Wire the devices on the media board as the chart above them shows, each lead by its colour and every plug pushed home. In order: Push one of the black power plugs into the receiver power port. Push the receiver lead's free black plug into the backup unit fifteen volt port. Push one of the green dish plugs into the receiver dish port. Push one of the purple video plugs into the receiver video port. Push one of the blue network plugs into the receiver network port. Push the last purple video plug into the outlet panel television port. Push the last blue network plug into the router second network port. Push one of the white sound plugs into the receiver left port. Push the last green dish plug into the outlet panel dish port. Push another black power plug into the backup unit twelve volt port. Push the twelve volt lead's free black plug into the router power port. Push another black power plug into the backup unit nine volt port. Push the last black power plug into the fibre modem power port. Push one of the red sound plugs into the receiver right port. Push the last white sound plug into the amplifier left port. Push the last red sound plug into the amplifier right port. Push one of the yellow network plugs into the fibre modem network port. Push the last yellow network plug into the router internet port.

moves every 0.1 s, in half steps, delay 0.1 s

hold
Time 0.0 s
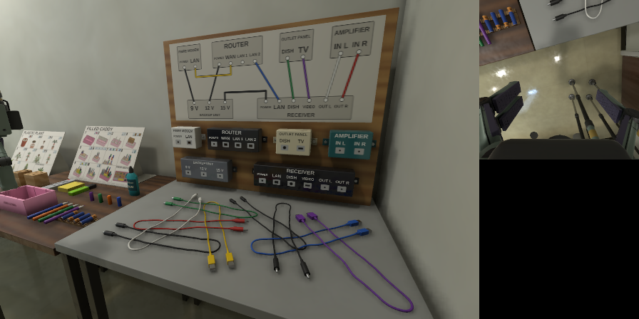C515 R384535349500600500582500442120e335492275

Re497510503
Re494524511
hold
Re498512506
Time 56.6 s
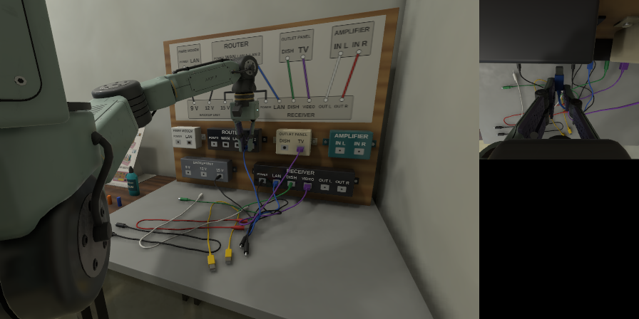C515 R505535432503600509594500465014e437500370

R503500503
R504500508498498499500
R505500510
R505500510
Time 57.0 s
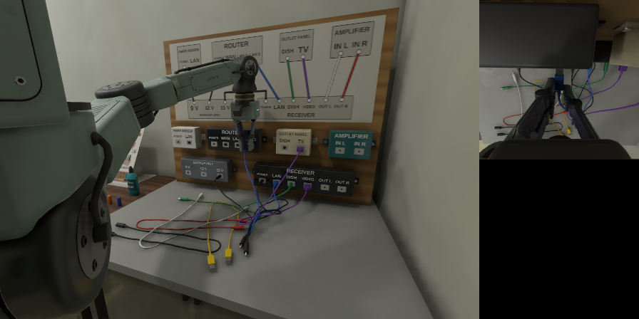C515 R505535434503600508594500466014e438500371

R503500509
R505500510
R507500511
R507500511
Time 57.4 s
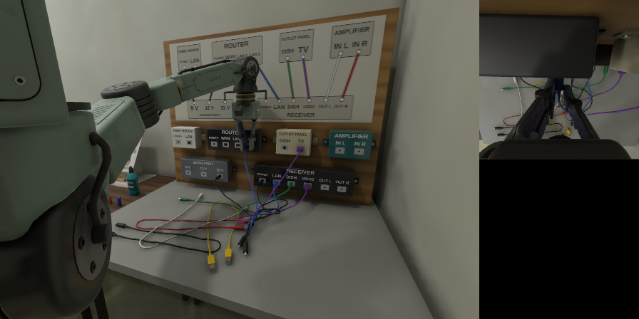C515 R506535436503600508594500466014e441501371

R506500513503500499500
R508500515
R507500517
R509500518507500498500
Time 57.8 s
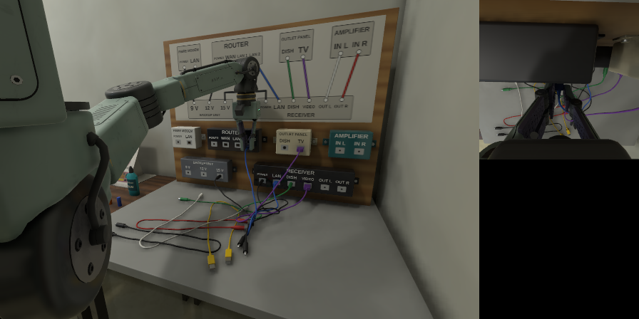C515 R506535437503600507594500466014e443501372

R508500515
hold
hold
R504500506503500499500
R502500501500500500510
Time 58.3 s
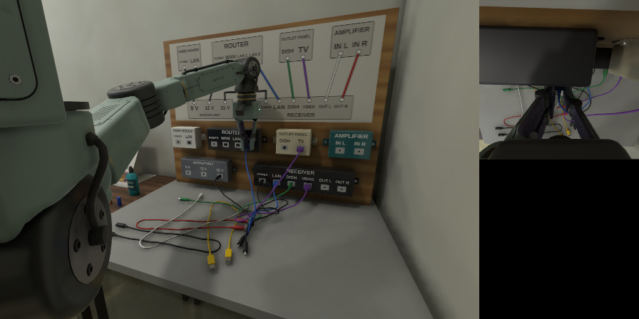C515 R507535437502600507594500467013e444501372

R501500498
R501500498
hold
R499496497
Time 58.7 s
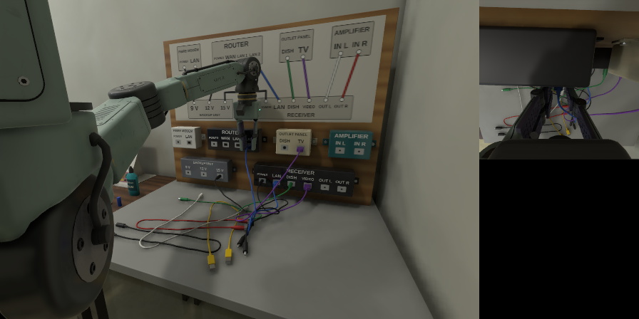C515 R507535437502600507594500467024e444501372

R494482481
R481466460500498500500e464478488
R462464437498486499500e433474478
R443478423498474499497
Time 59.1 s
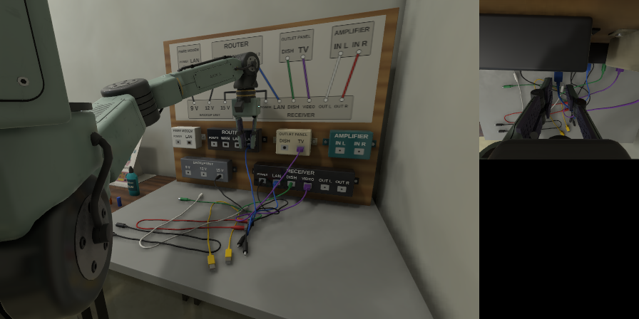C515 R505531433502600508594500467024e440498370

R427508420496460501500
R421534426496450501500e400512465
R415546426496444501500e398512457
R415546426494444500500e404514452
